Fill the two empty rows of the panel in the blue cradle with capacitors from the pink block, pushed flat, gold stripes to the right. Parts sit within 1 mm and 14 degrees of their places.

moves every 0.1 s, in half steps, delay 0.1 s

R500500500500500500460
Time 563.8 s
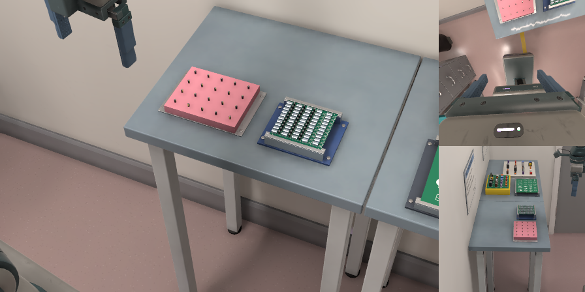C549 R448644421501600501583500444110e414562343

R505506502500504500460
R513516506500512500460
R530532512500526500460
R546550519500540500460
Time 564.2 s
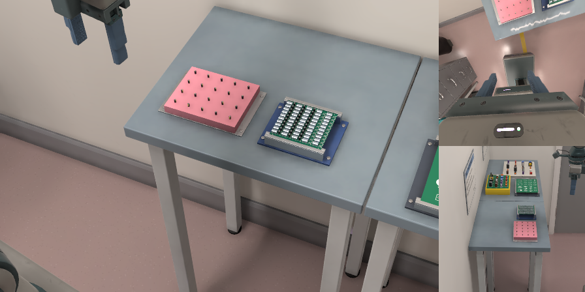C549 R450646421501600500580500440053e415562344

R561568526500552500474
R572580532500562500500
R579586534500568500500
R580588536500570500500
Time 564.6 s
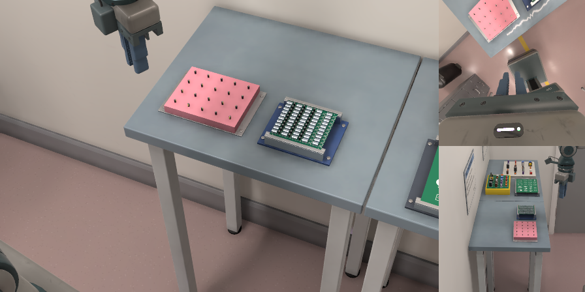C549 R463659427500600500552500415013e426564353

R577588535500568500500
R577588535499568498500
R579588534501570497500
R582588535501570497500
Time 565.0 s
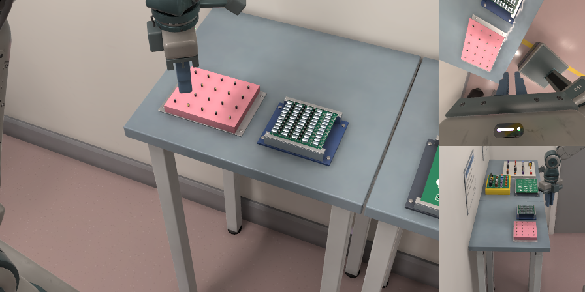C549 R478677434500600499507499400013e442570367

R575580534502564499500
R565570529500554500500
R546550521500542500500
R531534514500528500500
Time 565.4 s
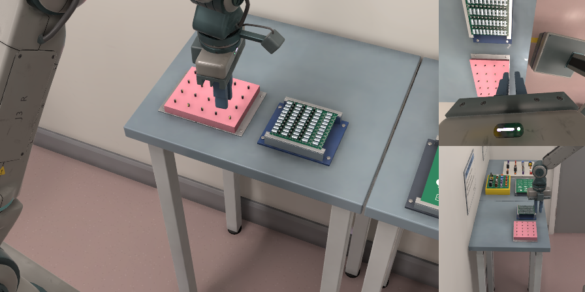C549 R492693440500600499466499406013e453580380

R516518509502514499500
R506510504
R500504500
R499502498
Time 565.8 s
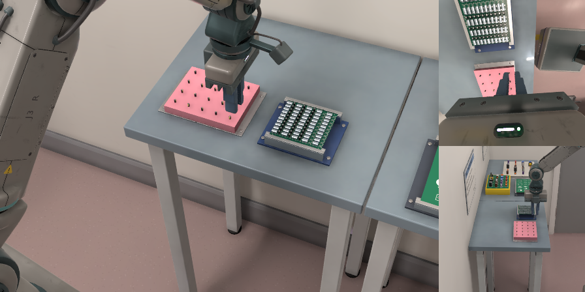C549 R496696442500600500457500410013e457584384

hold
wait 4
R496516512
R493530522501500497500
R494538519
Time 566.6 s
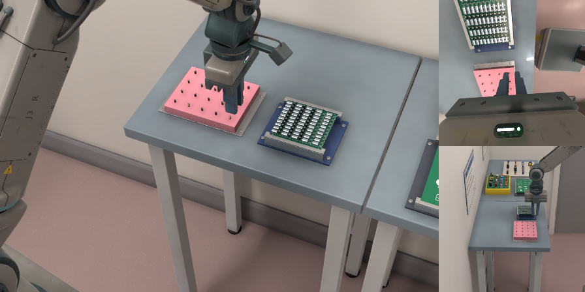C549 R495697442500600500457500410013e457585385

R498532507
R500528500
R500524500
R498518501
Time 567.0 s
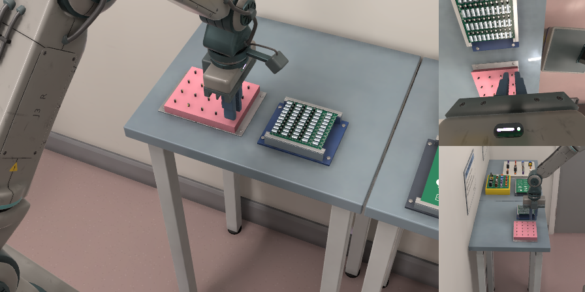C549 R495703444501600501457501410013e458588389

R500512500
R500506500
hold
hold
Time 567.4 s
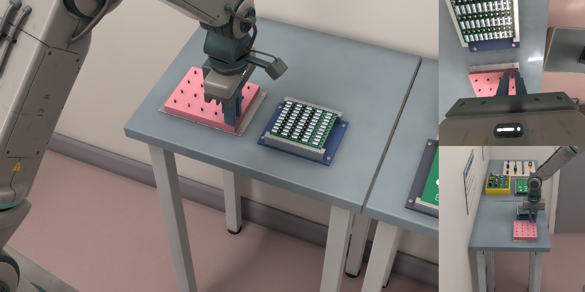C549 R495707445501600501457501410013e459590390

hold
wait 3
R500500500500500500488
hold
hold
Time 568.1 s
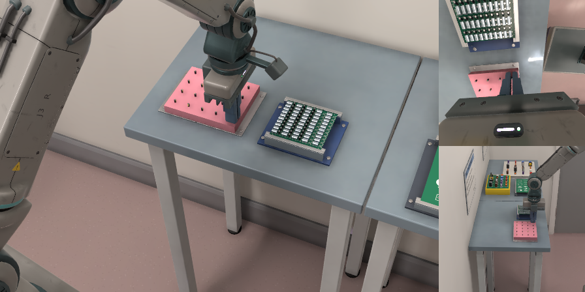C549 R495707445501600501457501410003e459590390

hold
R500494500
R500484500
R500474500e499488485
R500470500
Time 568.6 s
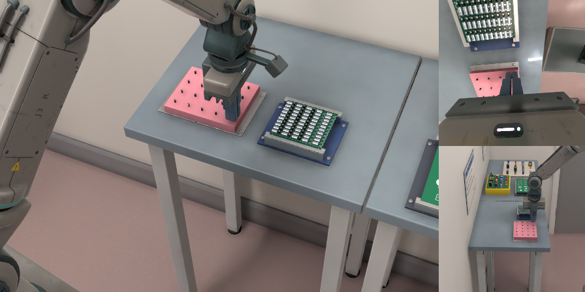C549 R495705445501600501457501410003e458589389

R506470498500494500500
R511468494500486500500
R524472489500470500500
R538480481500450500500
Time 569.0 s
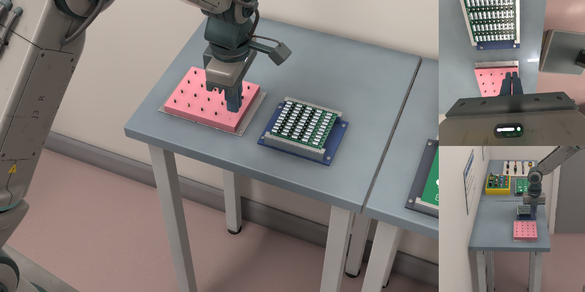C549 R496700444501600501461501408003e458586386

R553488476500432500500
R562494472501418502500
R567496468501412502500
R569500467500408500500
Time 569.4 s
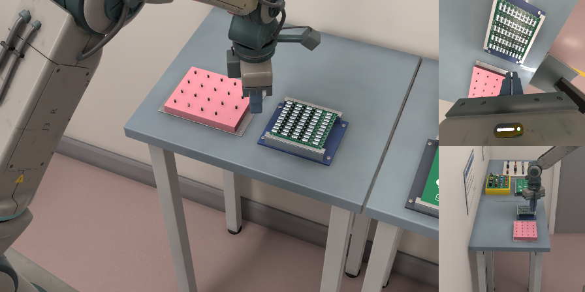C549 R507696439500600501511501401003e464587380

R567500468499408498500
R567500468500408500500
R563500470500414500500e551526459
R556502472500424500500
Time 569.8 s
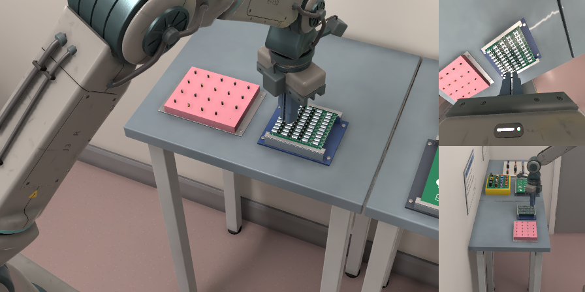C549 R520696432500600500567500426003e474591373

R542504480500442500500
R527506487500462500500
R515508494500478500500
R506508498
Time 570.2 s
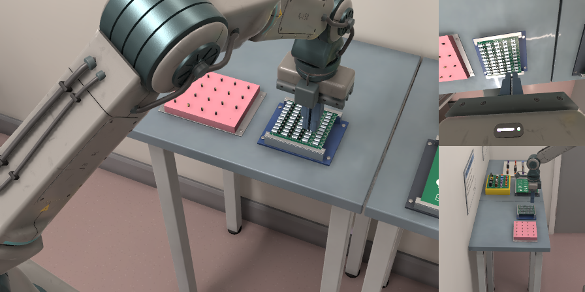C549 R528697429500600500589500455003e481595368

R500508500
hold
hold
hold
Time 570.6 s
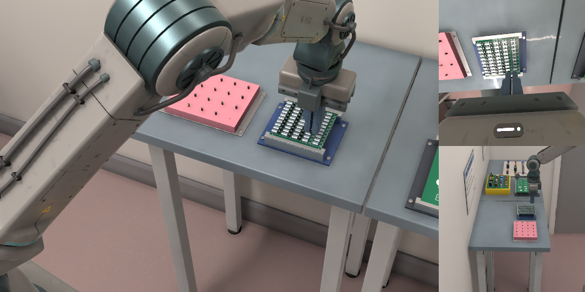C549 R528698429500600500590500457003e482596368

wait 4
R501506502
R499512503499500498500
R499516503
R498516501
R500512500
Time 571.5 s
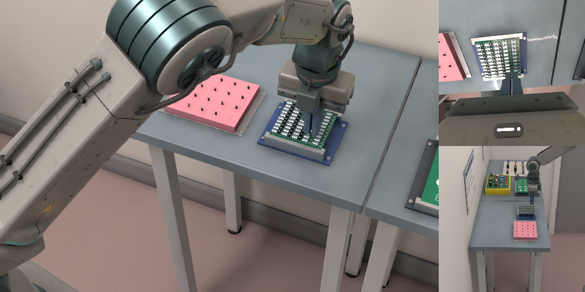C549 R528700429501600500590499457003e483597369

R500510500
hold
hold
hold
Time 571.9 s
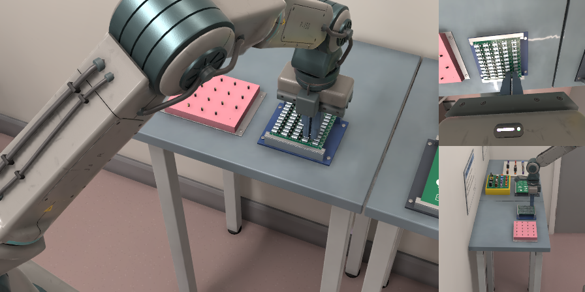C549 R528702429501600500590499457003e483598369

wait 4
R500504500
R500508500
R500512500
R500512500
hold
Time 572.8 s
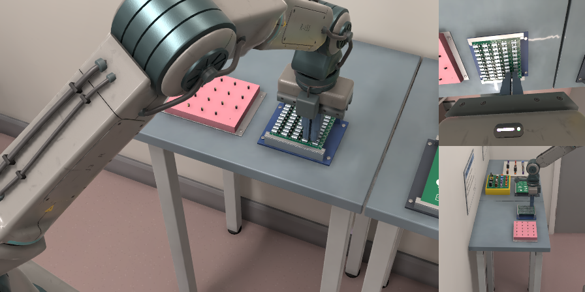C549 R528703429501600500590499457003e484598369

hold
hold
R500500500500500500510
hold
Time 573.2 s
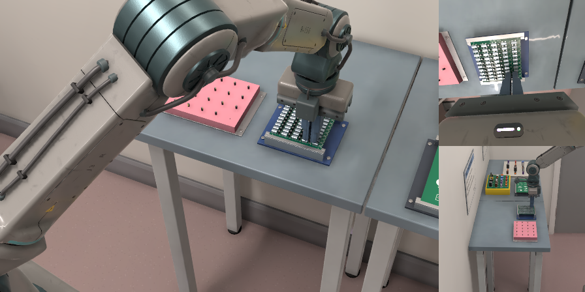C549 R528705429501600500590499457003e484599370

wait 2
R500498500
R500492500
R500484500500502500500
R496476501500512500500
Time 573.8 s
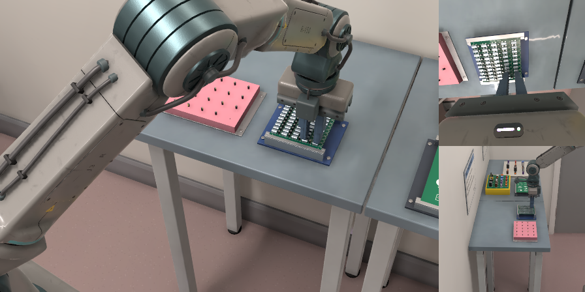C549 R528704429501600500590499457013e484599369

R491474505500524500500
R483480511500544500500
R476488516500564500500
R471494520499584498500
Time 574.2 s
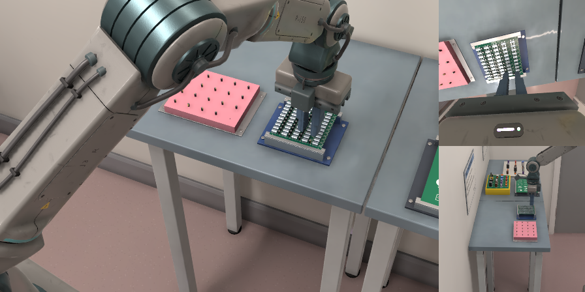C549 R527700430501600500582499443013e481596370

R465496522499596498500
R462496523499600498500e463486533
R464498522500602500500
R464500522500602500500
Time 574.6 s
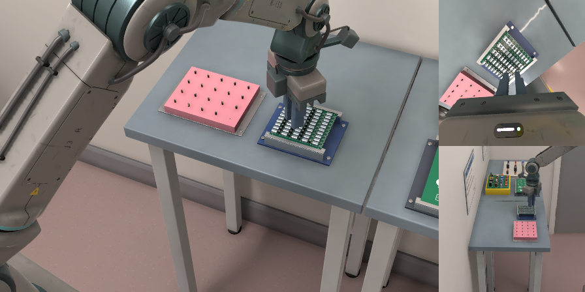C549 R520699434501600500533499406013e473592377

R464500524500602500500
R462500525500600500500
R464500522500600500500
R464500522500602500500
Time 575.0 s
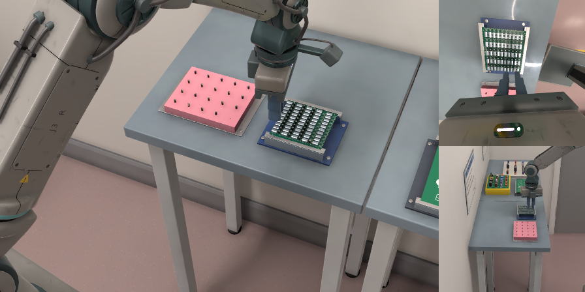C549 R513699439501600499464500407013e466591384

R464500522499602498500
R464500524501602497500e461494528
R464500524501602497500
R464502522502602499500
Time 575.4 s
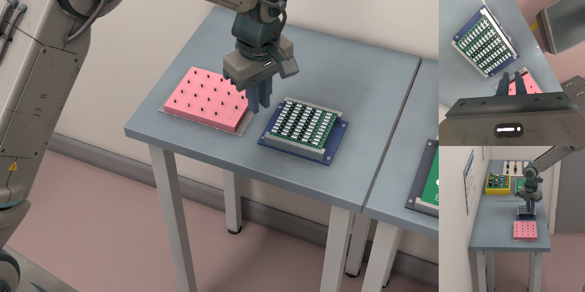C549 R505699444501600500412500452013e458589390

R464504522500600500500
R467508521500588500500
R475512518500574500500
R483524511502552499500
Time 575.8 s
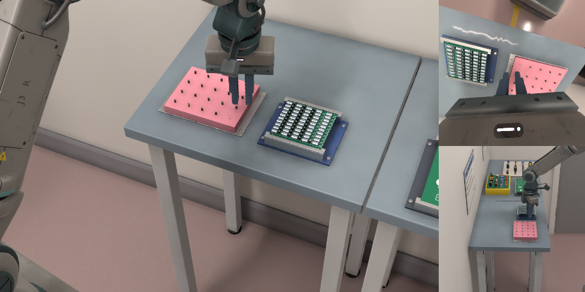C549 R498699448501600500401501517013e449590396

R489532506502534499500
R494534502500516500500
R498526501
R500514500
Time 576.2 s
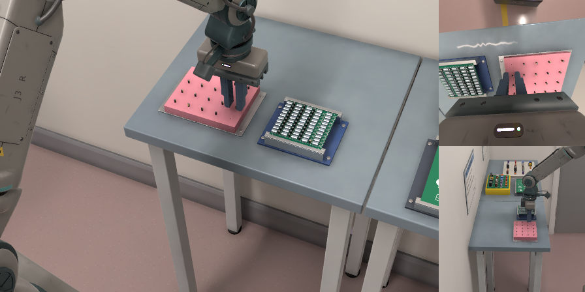C549 R496704450501600501409500542013e447592400

hold
hold
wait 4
R500500500500500500487
hold
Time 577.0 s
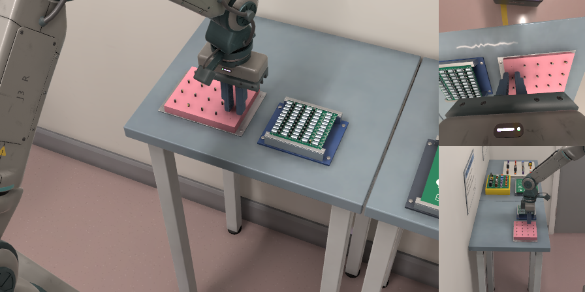C549 R496707450501600501410500543013e448593401

hold
hold
R500494500
R500484500
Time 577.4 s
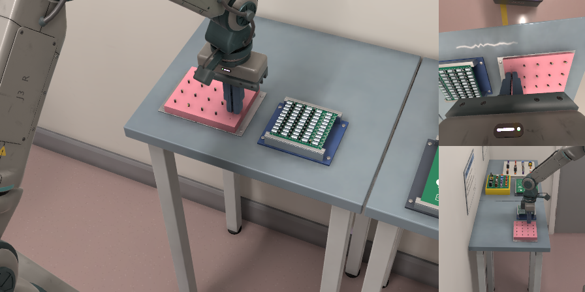C549 R495707450500600501410500543003e448593401

R500474500
R500470500
R502468499500494500500
R506468498500484500500
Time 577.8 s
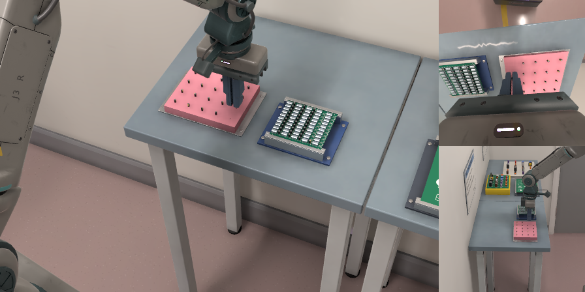C549 R495702450501600501410500543003e446591400

R514472492500464500500
R522480490500444500500e528490472
R528488483501424502500e538494471
R533494481501410502500e542496469
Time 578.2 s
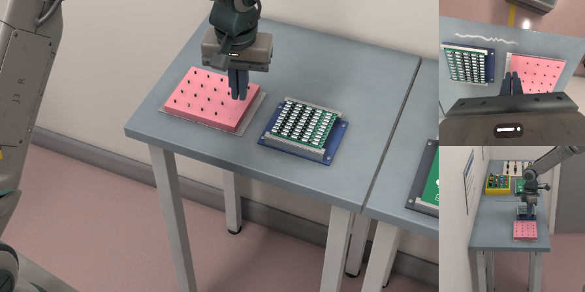C549 R498697449501600501402501521003e448589396

R537498479500402500500
R537500479502400499500
R539500479502400499500
R538498477500398500500
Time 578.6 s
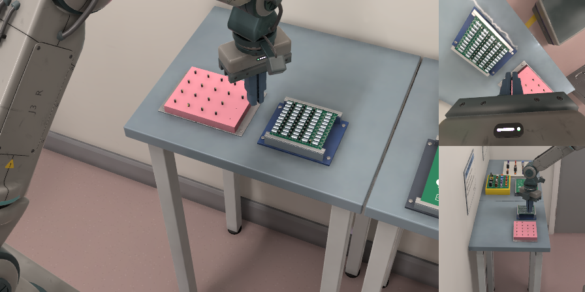C549 R506697444500600501413501450003e457588390

R537498479500398500500
R537500479500398500500
R536500478500398500500
R536500478500398500500e544512464
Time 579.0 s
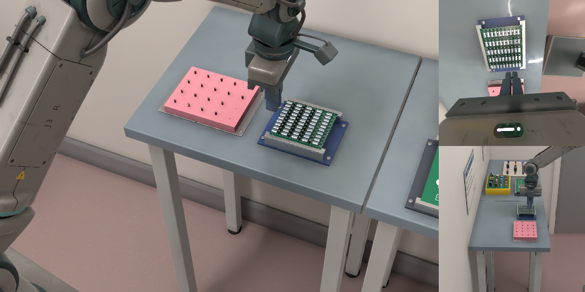C549 R513696440500600501466501406003e465590384

R537500479500398500500
R539502479500398500500
R537502479500398500500
R536502478500398500500
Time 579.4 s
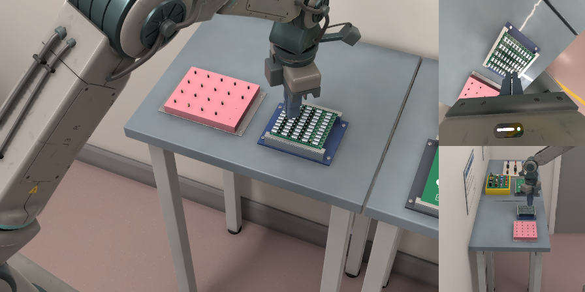C549 R521696436500600501535501406003e473592377

R535502480499406498500
R532504482499418498500
R523508487500436500500
R516514492500456500500
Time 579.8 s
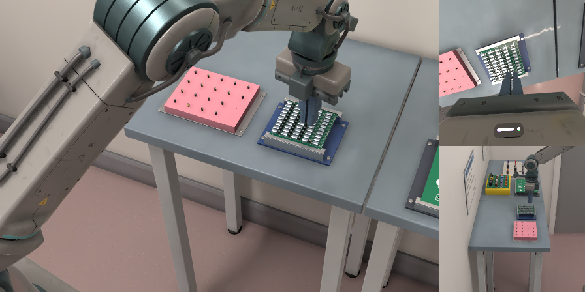C549 R528697432501600500583499444003e479595372

R507520497500476500500
R502522499
R499520498
R500514500
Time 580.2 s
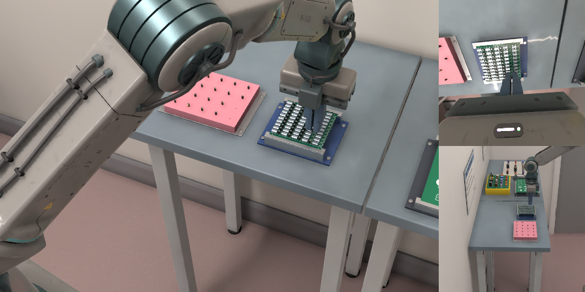C549 R529701431501600500590499457003e483598371

R500506500
R500502500
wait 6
R500504500
R500508500
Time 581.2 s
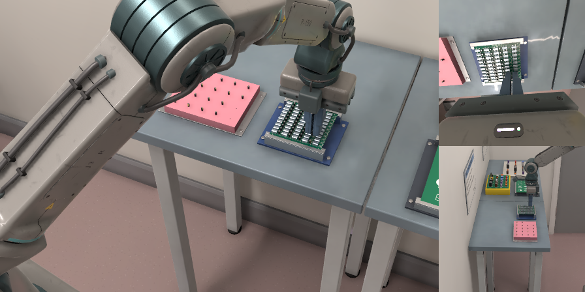C549 R529702431501600500590499457003e483599371

R500512500
R500512500
hold
hold
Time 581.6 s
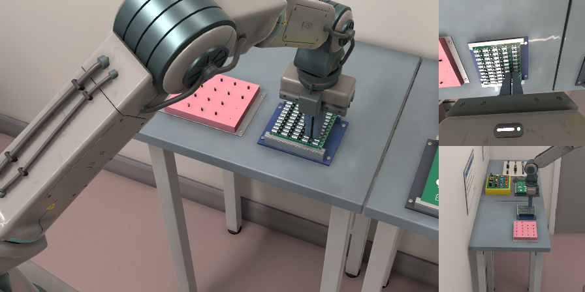C549 R529704431501600500590499457003e484600372

hold
R500500500500500500510
hold
hold
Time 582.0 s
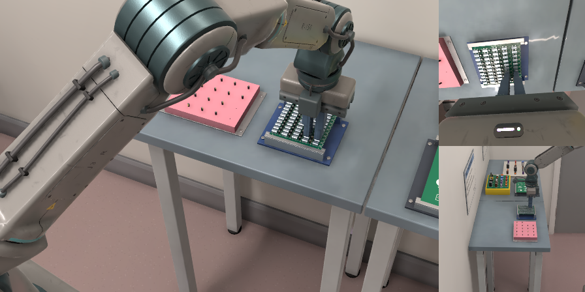C549 R529705431501600500590499457013e484600372

hold
R500498500
R500492500
R498484501500498500500e501494491
R494476507500490500500
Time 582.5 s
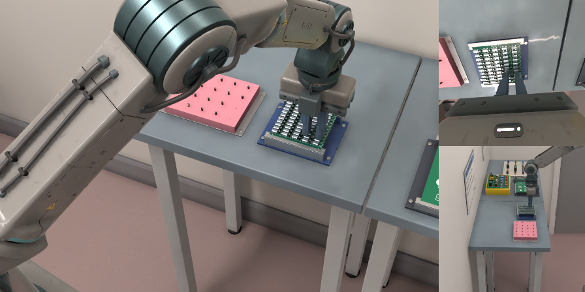C549 R529704431501600500590499457013e484600372

R486474514500478500500
R471480526500458500500
R456488536500440500500
R447494546500424500500
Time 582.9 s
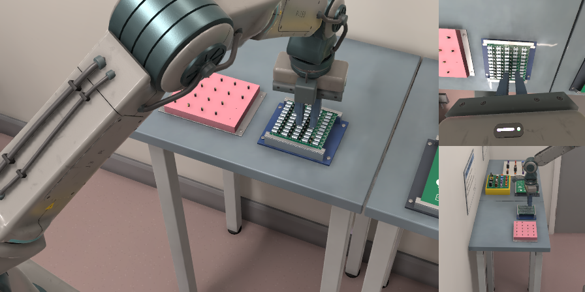C549 R526700434501600500596499471013e483598370

R439496553500414500500
R436498556500410500500
R436500556500408500500
R436502556500408500500
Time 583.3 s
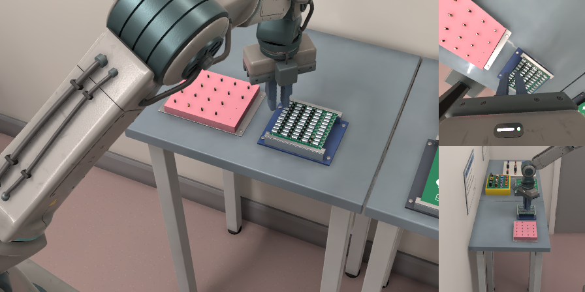C549 R513699445501600500594499534013e482598373

R437504554500410500500e507522519
R443506547500420500500e507522519
R455512539501434502500
R468524529501454502500
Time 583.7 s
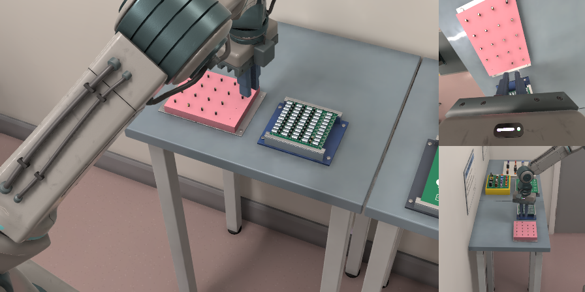C549 R501700455501600500559499581013e483602378

R481534518500472500500
R490534508502486499500
R494526502
R499514498
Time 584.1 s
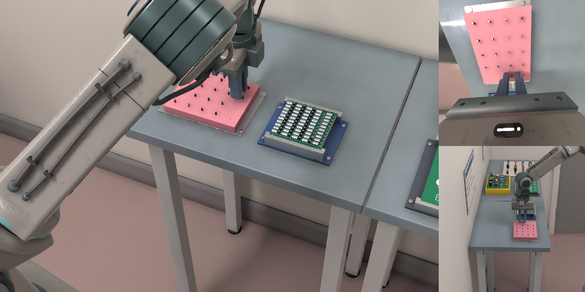C549 R498705459501600500543499590013e484606381

hold
hold
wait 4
R500500500500500500487
hold
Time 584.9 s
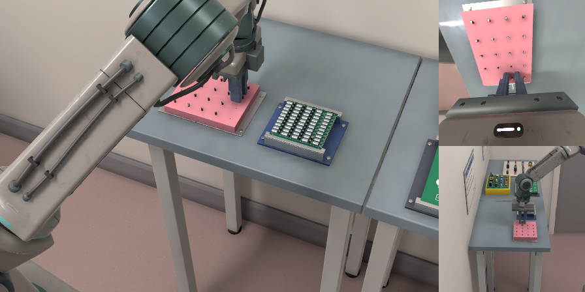C549 R498707458501600501543499590013e484607381

hold
hold
R500494500
R500484500
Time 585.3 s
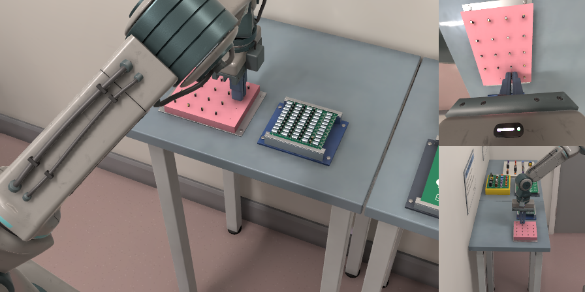C549 R498707458501600501543499590003e484607381

R500474500
R500470500
R504470499498506501500
R512468491498514501500
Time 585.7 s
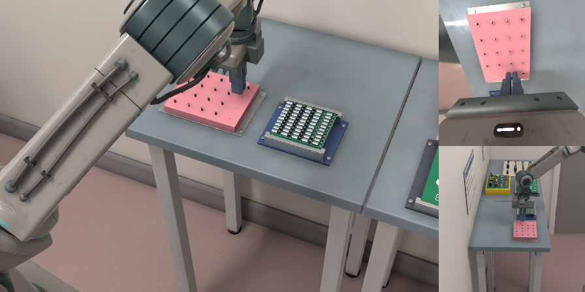C549 R498702458501600501543499590003e483605380

R523472483500530500500
R538480471500550500500
R549490460500568500500
R559494454500582500500
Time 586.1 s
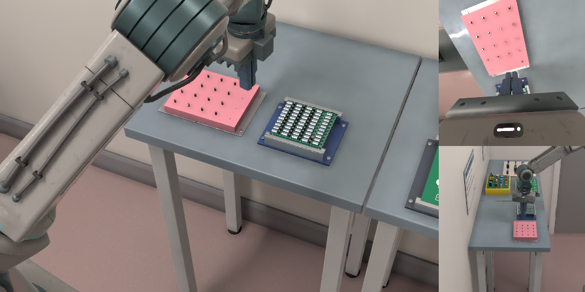C549 R503697454501600501565499576003e482601378

R564496448500588500500e502488476
R566498449500592500500e503492480
R566500447500592500500e504494481
R564500450500592500500
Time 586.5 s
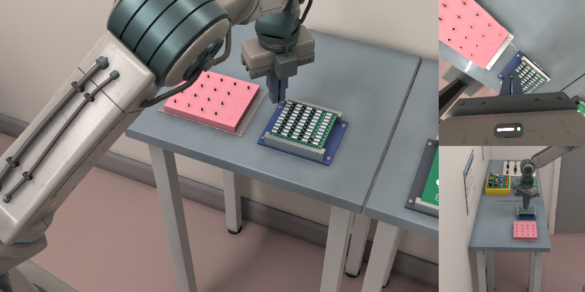C549 R514696446501600501594499533003e482599373

R561502451500584500500
R555504458500574500500
R541510467500556500500
R526514479500538500500
